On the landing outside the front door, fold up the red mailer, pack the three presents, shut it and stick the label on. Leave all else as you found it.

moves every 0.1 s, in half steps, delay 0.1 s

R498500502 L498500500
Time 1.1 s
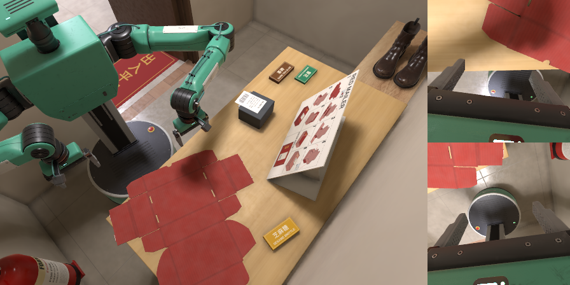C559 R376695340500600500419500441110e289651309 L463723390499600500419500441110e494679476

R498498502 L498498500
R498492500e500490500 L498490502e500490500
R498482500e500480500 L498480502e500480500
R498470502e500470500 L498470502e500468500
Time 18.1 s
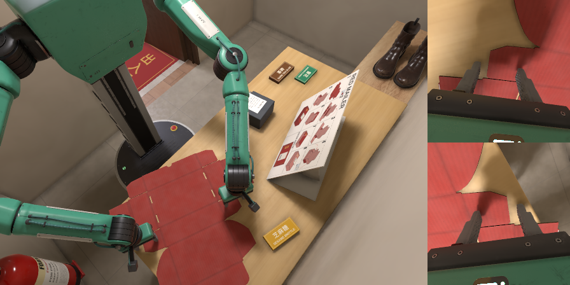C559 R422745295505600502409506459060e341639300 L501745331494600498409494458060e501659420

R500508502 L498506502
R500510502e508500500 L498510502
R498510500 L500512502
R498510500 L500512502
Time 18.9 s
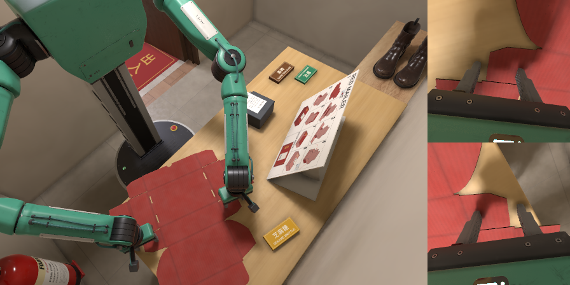C559 R422747295505600502409505458060e343640300 L500747331494600498409494459060e499660419

hold
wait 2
R503504504 L498504500
R505506503502500498500 L498506498
R505506503 L498506498
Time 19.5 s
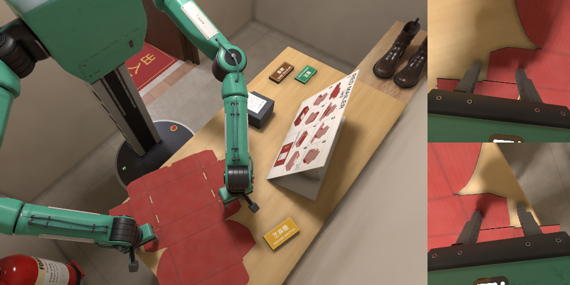C559 R422747295505600502409505459061e343640300 L500747331494600498409494458060e499660419

hold
hold
hold
R505508503 L498504502
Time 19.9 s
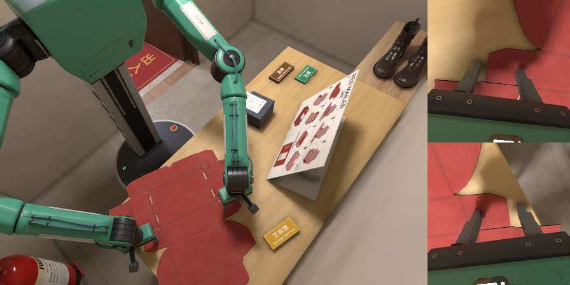C559 R422747295505600502409505459061e343640300 L500748331494600498409494458060e498660419

R505512503 L500506502
hold
L500502500
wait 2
R505508505501500496500 L500504498
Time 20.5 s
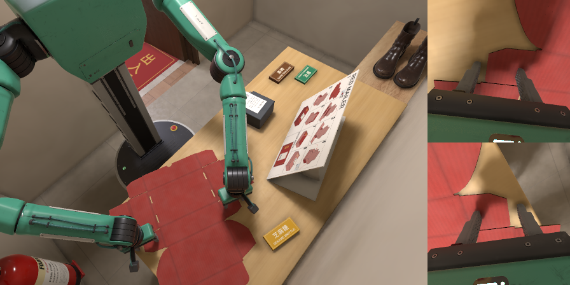C559 R422747295504600502409505459061e343640300 L500749331495600498409494458060e498661419

R508506507501502496500 L501504496500502500500
R510502508 L501506494498504500500
R510500508 L501506494
R508500507502502498500 L499506496498502500500
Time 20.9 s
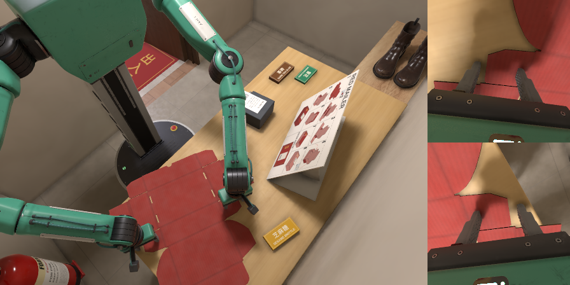C559 R423747295505600502409505459060e344640300 L500749330495600498409495459060e497661418

hold
hold
hold
L500506500
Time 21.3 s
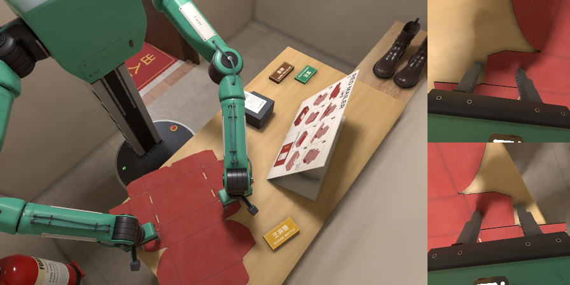C559 R424747296506600503408506460060e344641301 L500749330495600498409495459060e497660417

hold
R498502500
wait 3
R505502503 L491506498
R511504506500498500500 L485504497498502500500
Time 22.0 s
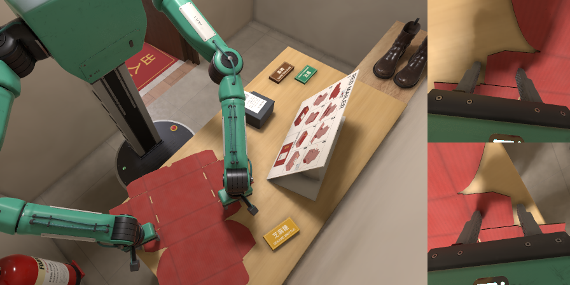C559 R424747296506600503408506460060e343641301 L500749330495600498409495459060e497660417

R516504509500498500500 L479504496498500500500
R517504511500498500500 L477504499
L484504499
R509504506
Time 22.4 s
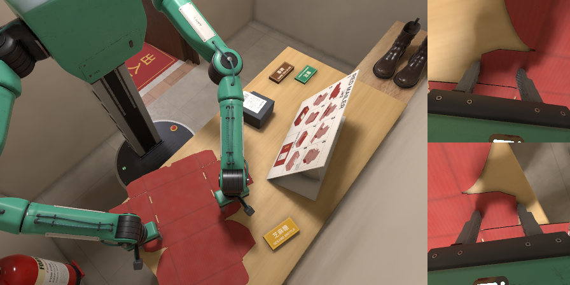C559 R425747296504600502409504460061e346641301 L498749329497600498409496459061e496661417

hold
hold
R510498508496500509500 L487496499504500491500
R512492508490500520500 L485490499510500480500
R512488508489500525500 L485488497511500475500
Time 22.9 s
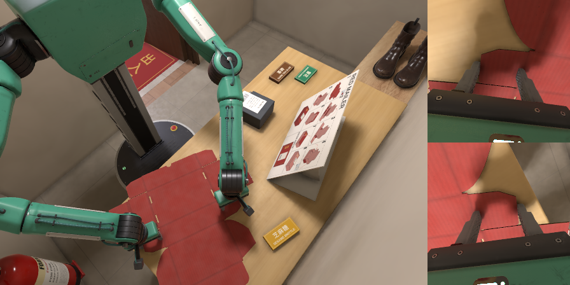C559 R426747296501600501409501460061e347641300 L498748330500600499409499459062e496660417

R514486507490498522500e558488502 L485488497510500480500
R514478509494498511500 L483478495506502489500
R514472509500500500500 L483474495500502500500
R498486502504500489500 L498486502494500511500
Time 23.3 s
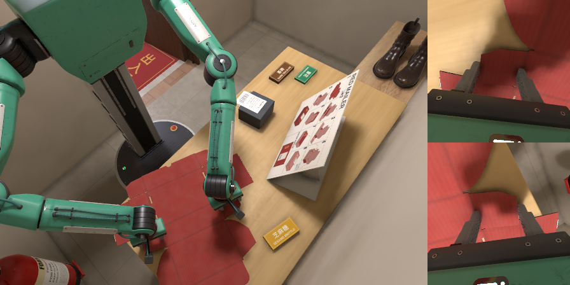C559 R426743297484599493410483460062e357637300 L497744329516598507410518460062e493656412

R481508496508500482500 L515508511492500518500
R476526493513500473500 L521524512487500527500
R487528497514500469500 L512528508486500531500
R500522502510500478500 L498522502488500523500e507516515
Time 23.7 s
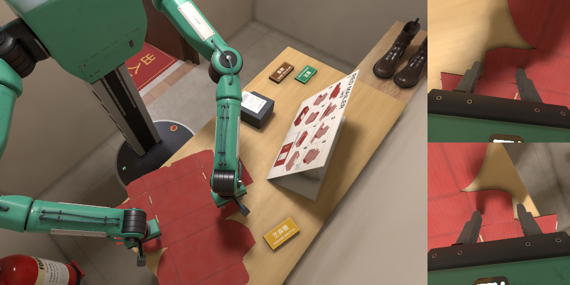C559 R424744296496600499409496459060e348638300 L499745330505600502409505459060e497658416

R511512506504500489500 L489514496494500511500
R516502507501500496500 L487502495
R514494509 L485494497
R512478510501500496500 L487478497497500505500
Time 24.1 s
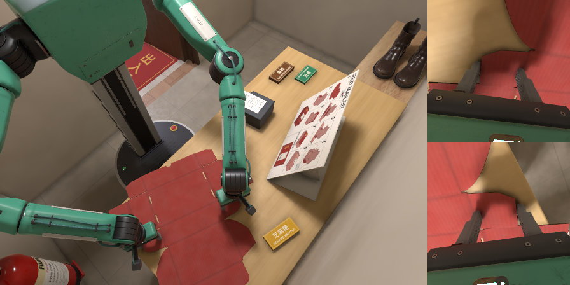C559 R425747296506600503409507459060e344641301 L498748330494600497409493459060e497661418

R517464511504500491500e489480496 L483464495496500509500
R523456514505500487500 L474456491494502511500
R532456516505500487500 L465458489495502513500
R541462520507500484500 L456462485493500516500
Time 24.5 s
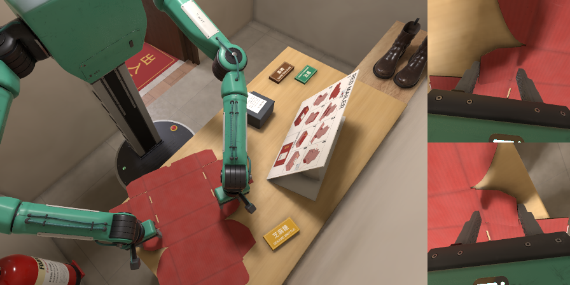C559 R428739297511599505409512460062e341637300 L495741329489599495409488459061e501658420

R548468523507500484500 L451468482493500516500
R546474525507500484500 L453472479493500514500
R548476527505500487500 L451476480493500514500
R546486525504500491500 L451488482e487498486
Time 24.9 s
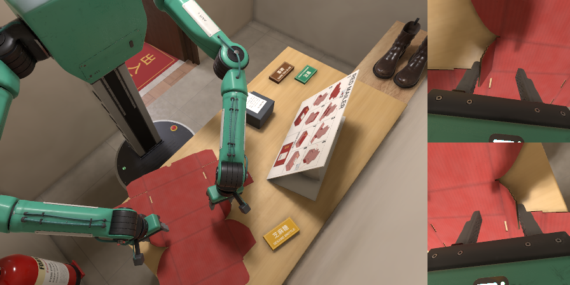C559 R437733302522597510411524460060e343637300 L486734324479597490411477460060e500658419

R548496523 L454498483497500505500
R545508519503500493500e537512502 L456508483497502507500
R541516520506500489489e526518505 L459516482494500511489
R530526516505500485500e511524506 L469526486493500514500
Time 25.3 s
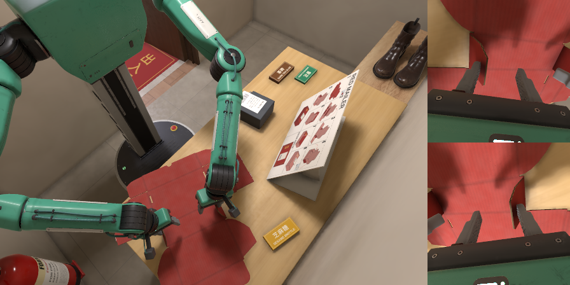C559 R447732306526596512413529461060e349640300 L476734320474596488412472461060e496659416

R523534514505500485480e506528507 L474534491493500514485
R514540509504500491500 L483540495496500509500
R509542506503500495500 L489542498
R505528505 L494528501498500502500
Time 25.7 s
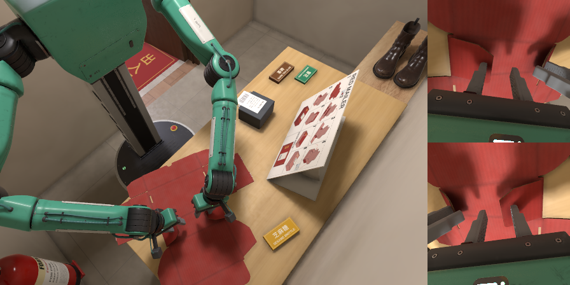C559 R451739308534593516415537462040e351645302 L472741318467593485415463462039e491664415

R496506501498500500510 L503506504500500500511
R476466491494500509500 L526466515504500489500
R450438484490502520510 L549438529510500478509
R427446491489502525500 L558448551511500473500
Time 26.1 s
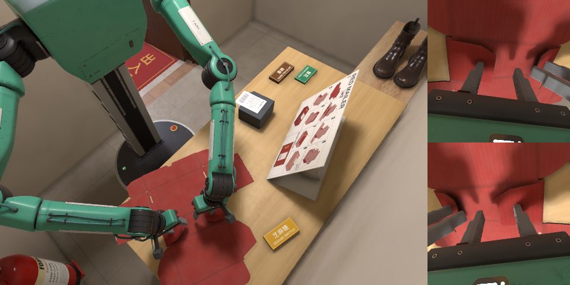C559 R450739308532594515415535462050e350644301 L473741319469594486414465462050e493664416

R412478510489500525500e467460490 L550478571511500475500e561470540
R408502531490500522500 L537502590510500481500e563484556
R409510543493500518500 L529510598507500486500e561490567
R401516533496500511500 L542518595504500491500
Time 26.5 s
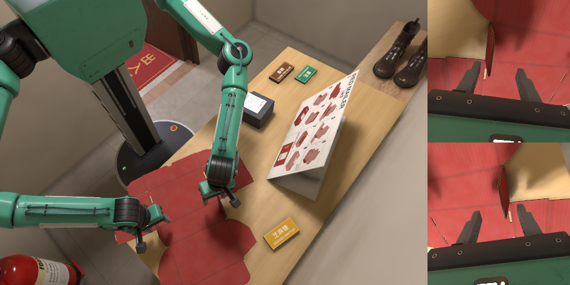C559 R433733309516598507410518460060e342635299 L483734332485599493410484460059e506657425

R392518512497500507500 L563520587505500493500
R389520498497500507500 L574520581505500495500
R391520496497498507500 L576520580503500495500
R391520496497500507500 L578520580503500493500e537494570
